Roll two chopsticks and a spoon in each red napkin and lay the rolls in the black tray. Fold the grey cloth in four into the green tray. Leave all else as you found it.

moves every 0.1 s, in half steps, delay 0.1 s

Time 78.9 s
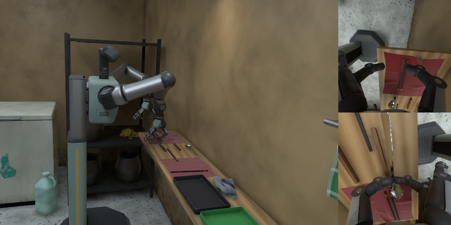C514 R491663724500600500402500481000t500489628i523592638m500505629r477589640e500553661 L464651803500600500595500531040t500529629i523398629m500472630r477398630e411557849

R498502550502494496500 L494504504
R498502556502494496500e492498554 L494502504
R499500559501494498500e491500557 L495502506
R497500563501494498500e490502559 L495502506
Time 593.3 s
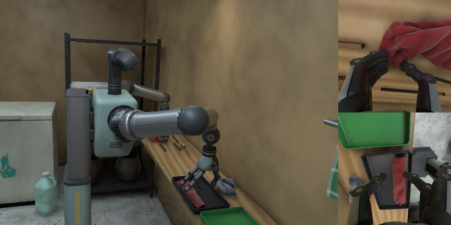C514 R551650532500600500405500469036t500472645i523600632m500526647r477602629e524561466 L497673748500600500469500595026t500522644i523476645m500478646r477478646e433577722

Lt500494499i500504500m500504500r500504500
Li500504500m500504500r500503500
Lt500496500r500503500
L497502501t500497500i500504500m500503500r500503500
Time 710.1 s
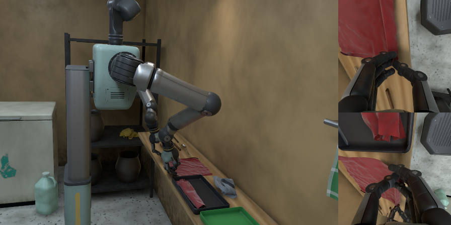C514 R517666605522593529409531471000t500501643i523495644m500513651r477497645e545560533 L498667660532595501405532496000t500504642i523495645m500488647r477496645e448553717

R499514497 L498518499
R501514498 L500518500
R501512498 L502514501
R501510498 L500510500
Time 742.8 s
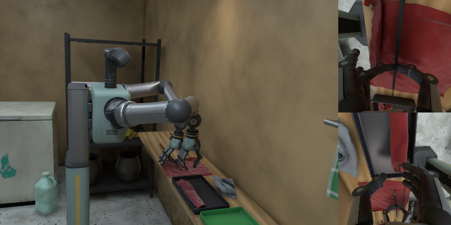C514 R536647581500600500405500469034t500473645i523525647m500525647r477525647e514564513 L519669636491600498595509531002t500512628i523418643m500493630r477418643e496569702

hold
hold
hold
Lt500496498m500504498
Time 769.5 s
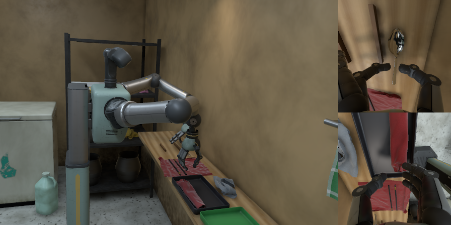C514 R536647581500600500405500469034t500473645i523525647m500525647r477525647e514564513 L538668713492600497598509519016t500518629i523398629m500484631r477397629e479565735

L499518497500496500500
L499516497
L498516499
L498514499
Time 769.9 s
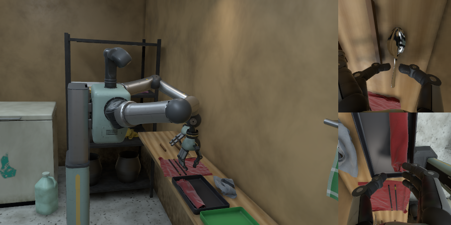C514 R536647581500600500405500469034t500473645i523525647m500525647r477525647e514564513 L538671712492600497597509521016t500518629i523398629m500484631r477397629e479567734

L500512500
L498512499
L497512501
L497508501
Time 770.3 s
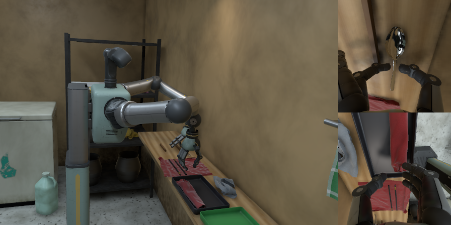C514 R536647581500600500405500469034t500473645i523525647m500525647r477525647e514564513 L538674712492600497597509521016t500518629i523398629m500484631r477397629e480569734

L497506501
hold
hold
L498500499
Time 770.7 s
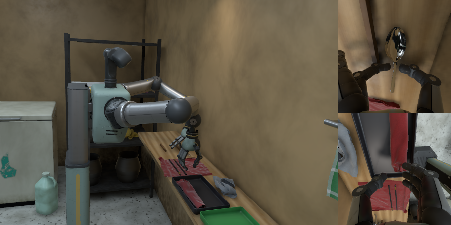C514 R536647581500600500405500469034t500473645i523525647m500525647r477525647e514564513 L538675712492600497597509521016t500518629i523398629m500484631r477397629e480569734

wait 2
Lt500498500m500502500
Lt500495500m500505500
Lm500505500
Lt500496500m500505500
Lt500497500m500505500
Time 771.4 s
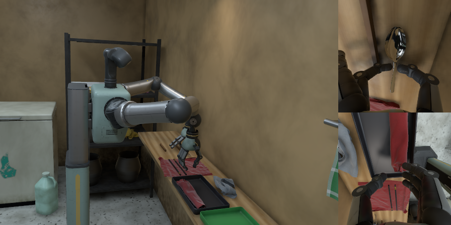C514 R536647581500600500405500469034t500473645i523525647m500525647r477525647e514564513 L538675712492600497597509521007t500513629i523398629m500489631r477397629e480569734

Lt500497500m500505500
Lt500496500m500505500
Lt500500499m500502498
Lt500499498i500503503m500505496r500502502
Lt500498497i500506505m500507495r500506505
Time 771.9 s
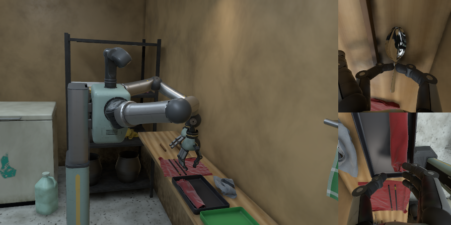C514 R536647581500600500405500469034t500473645i523525647m500525647r477525647e514564513 L538675712492600497597509521002t500512629i523398629m500492631r477398629e480569734

Lt500497498i500506505m500506497r500507506
Lt500496498i500506505r500507505
Li500506505r500506505
Li500507505r500507505
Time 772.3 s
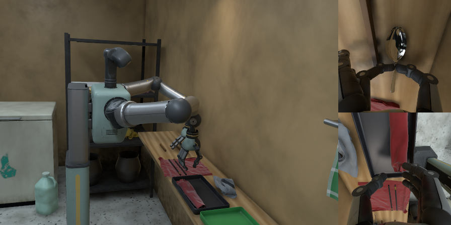C514 R536647581500600500405500469034t500473645i523525647m500525647r477525647e514564513 L538675712492600497597509521001t500512628i523403634m500493630r477404635e480569734

Li500507504m500506497r500507504
Li500507504r500505503
Li500507504r500505503
Li500507504r500506503
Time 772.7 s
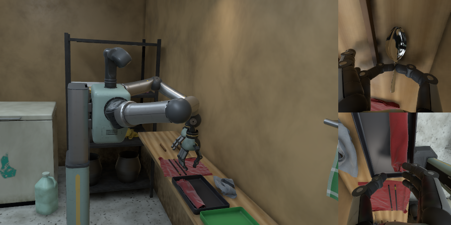C514 R536647581500600500405500469034t500473645i523525647m500525647r477525647e514564513 L538675712492600497597509521000t500511628i523413640m500493630r477413641e480569734

Li500507504
hold
Li500504502r500504502
hold
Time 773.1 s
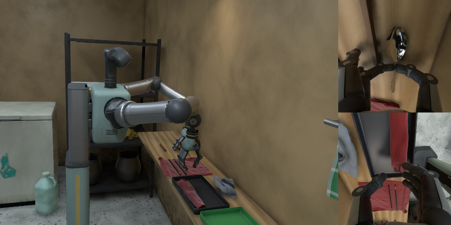C514 R536647581500600500405500469034t500473645i523525647m500525647r477525647e514564513 L538675712492600497597509521000t500511628i523420644m500493630r477418643e480569734

hold
L497498501
L497492501
L498488499
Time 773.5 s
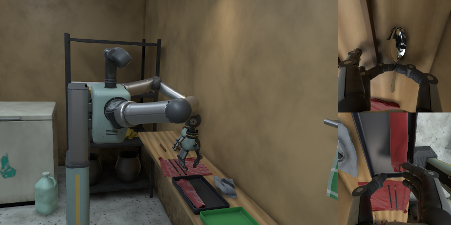C514 R536647581500600500405500469034t500473645i523525647m500525647r477525647e514564513 L538674712492600497597509521000t500511628i523422645m500494630r477421645e480569734

L498486499t500497499i500497498m500504498r500498499
L498484499i500495497m500503499r500496498
L498482499i500494497r500495497
L497482501
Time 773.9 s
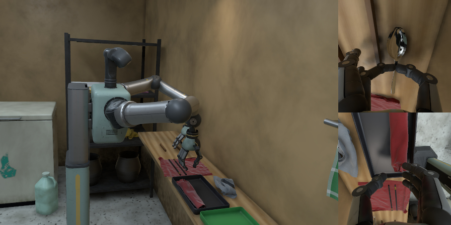C514 R536647581500600500405500469034t500473645i523525647m500525647r477525647e514564513 L538671712492600497597509521000t500511628i523419643m500495630r477419644e479567734

L499484502i500497498r500496498
L499488502
L498490499
L498494499
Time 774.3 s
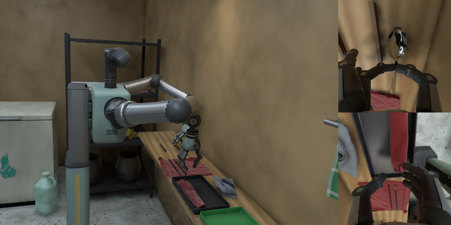C514 R536647581500600500405500469034t500473645i523525647m500525647r477525647e514564513 L538667712492600497597509521000t500511628i523415641m500495630r477414641e479565734

L497498501
hold
hold
L497500492
L494496484
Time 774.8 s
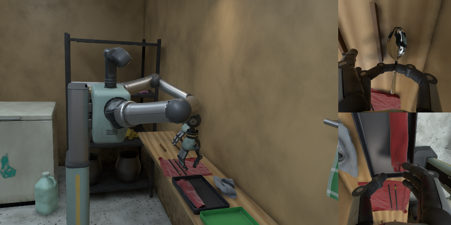C514 R536647581500600500405500469034t500473645i523525647m500525647r477525647e514564513 L538667712492600497597509521000t500511628i523415641m500495630r477414641e479565734

L492494479500498500500
L493494477
L493494472
L492494470
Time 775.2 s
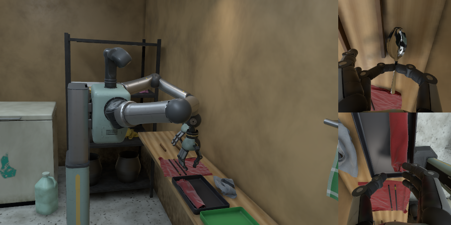C514 R536647581500600500405500469034t500473645i523525647m500525647r477525647e514564513 L537666708492600497597509522000t500511628i523415641m500495630r477414641e479564734

L490498471500498500500
L490498469
L489500466
L488500464500498500500
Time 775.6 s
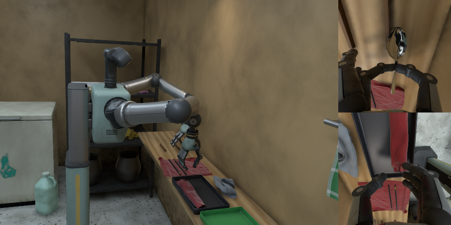C514 R536647581500600500405500469034t500473645i523525647m500525647r477525647e514564513 L536665701492600497597509523000t500511628i523415641m500495630r477414641e479564733

L487500458
L487500456500498500500e510492483
L485502453e510492483
L484500450500498500500e512500484
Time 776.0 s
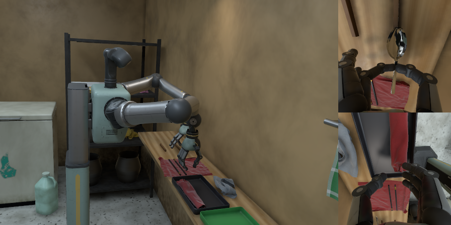C514 R536647581500600500405500469034t500473645i523525647m500525647r477525647e514564513 L533665691492600497597509524000t500511628i523415641m500495630r477414641e482563730

L483502448500496500500
L482502445
L483502443500498500500
L481500442500498500500
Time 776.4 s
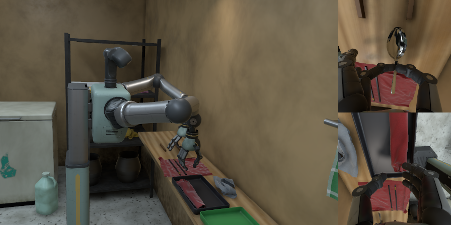C514 R536647581500600500405500469034t500473645i523525647m500525647r477525647e514564513 L530665679492600497596509526000t500511628i523415641m500495630r477414641e485564726

L482500445
L482500445500498500500
L483502448500496500500
L485502448
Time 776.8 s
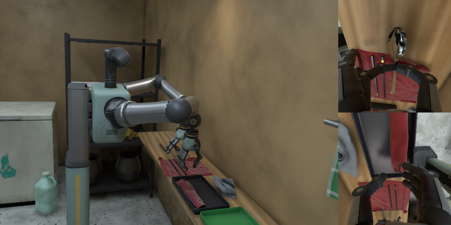C514 R536647581500600500405500469034t500473645i523525647m500525647r477525647e514564513 L527664668492600497596509528000t500511628i523415641m500495630r477414641e487565722

L486500451500498500500
L486500454
L487502458500498500500
L488502464e510496474
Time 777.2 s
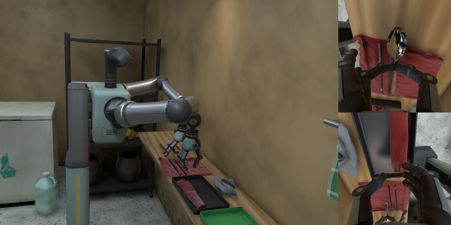C514 R536647581500600500405500469034t500473645i523525647m500525647r477525647e514564513 L524664656492600498595508530000t500511628i523415641m500495630r477414641e491566714

L491500467
L491500472t500496498i500499500m500503500
L493504477
L495506482498498499500
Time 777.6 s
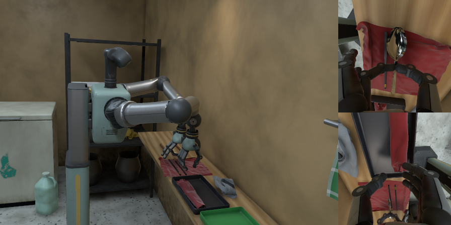C514 R536647581500600500405500469034t500473645i523525647m500525647r477525647e514564513 L522664649492600498595508530000t500510628i523414641m500495630r477414641e493565710

L495508482
L495512482500500500500t500496497m500504498
L496514485
L495516487
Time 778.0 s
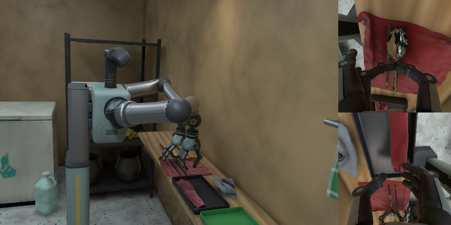C514 R536647581500600500405500469034t500473645i523525647m500525647r477525647e514564513 L522666645492600497595509531000t500510629i523414641m500494631r477414641e494567707

L496516489
L496516489
L498512490
L497510492
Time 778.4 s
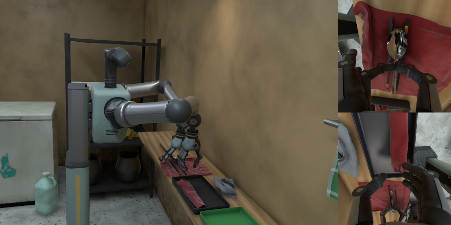C514 R536647581500600500405500469034t500473645i523525647m500525647r477525647e514564513 L521670642492600497595509531000t500510629i523414641m500495631r477414641e496569705

hold
hold
hold
hold
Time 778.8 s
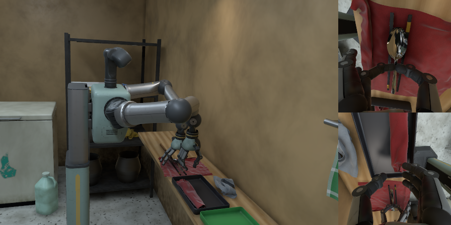C514 R536647581500600500405500469034t500473645i523525647m500525647r477525647e514564513 L521671641492600497595509531000t500510629i523414641m500495631r477414641e496570704

L497504501
L497508501
L497510501
L497512501
L497510501
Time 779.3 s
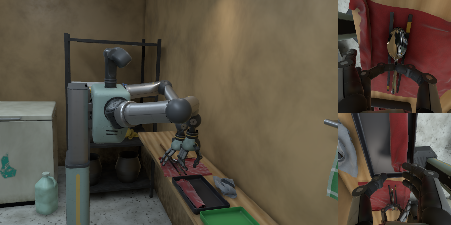C514 R536647581500600500405500469034t500473645i523525647m500525647r477525647e514564513 L521672641492600497595509531000t500510629i523414641m500495631r477414641e496571703

L497506501t500497498m500503499
L497504501t500499500m500501500
Lt500501500m500499500
hold
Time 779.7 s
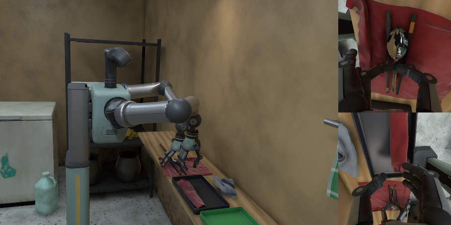C514 R536647581500600500405500469034t500473645i523525647m500525647r477525647e514564513 L521673641492600498595509531000t500510629i523414641m500495631r477414641e497572703

Lt500501500m500499500
Lt500502500m500498500
hold
Lt500503500m500497500
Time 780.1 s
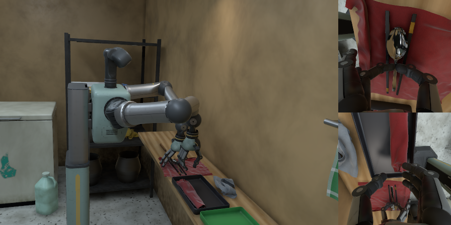C514 R536647581500600500405500469034t500473645i523525647m500525647r477525647e514564513 L521673641492600497595509531001t500512629i523414641m500493631r477414641e497572703

Lt500502500i500493496m500496500r500493496
Lt500500499i500489492r500488492
Lt500499500i500488492r500489492
Lt500501500i500491493m500498500r500492493
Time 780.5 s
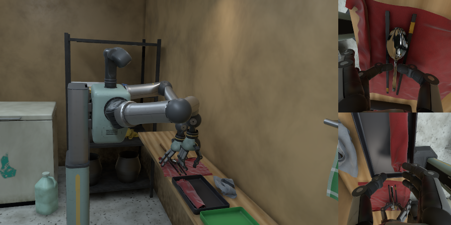C514 R536647581500600500405500469034t500473645i523525647m500525647r477525647e514564513 L521673641492600497595509531007t500514629i523408637m500489631r477408638e496572703

Li500494495r500494495
Lt500503500m500497500
Li500498498r500497498
hold
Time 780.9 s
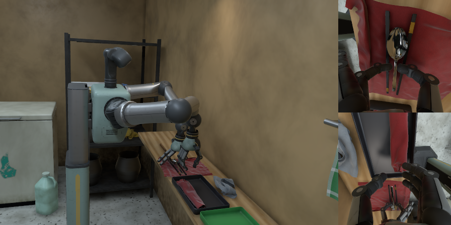C514 R536647581500600500405500469034t500473645i523525647m500525647r477525647e514564513 L521673641492600497595509531011t500515629i523399630m500487631r477398630e496572703

hold
Lt500502500m500498500
Lr500499499
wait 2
L497496501
L497488501
L499480502
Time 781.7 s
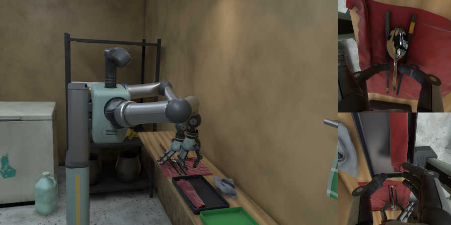C514 R536647581500600500405500469034t500473645i523525647m500525647r477525647e514564513 L521673641492600497595509531016t500517629i523398629m500484631r477399630e496572703

L497476501
L497474501
L497474501
L494476508
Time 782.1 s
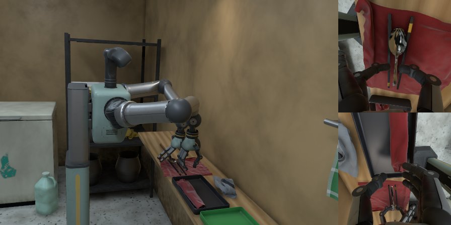C514 R536647581500600500405500469034t500473645i523525647m500525647r477525647e514564513 L521668641492600497595508531016t500518629i523398629m500484631r477399630e496569704

L489480515501500498500
L482482525503500495500
L476482533502500492500
L472484535501500494500e479478539
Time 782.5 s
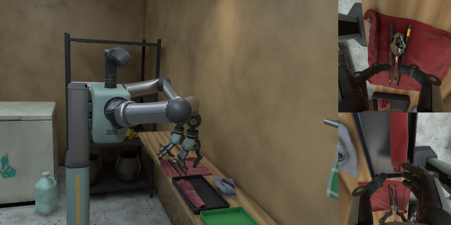C514 R536647581500600500405500469034t500473645i523525647m500525647r477525647e514564513 L519663644494600498595506531016t500518629i523398629m500484631r477399630e494565708

L473484538503500495500e477464531
L477486535503500495500e476458522
L478490527503500495500e479468521
L486496516
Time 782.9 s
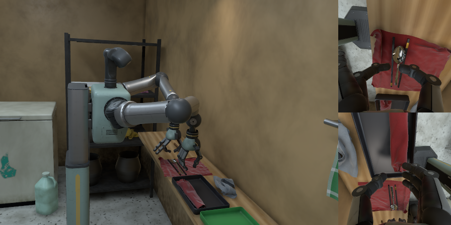C514 R536647581500600500405500469034t500473645i523525647m500525647r477525647e514564513 L514659652499600500595501531016t500518629i523398629m500484631r477399630e489558715

L495500506500500500500
hold
hold
hold
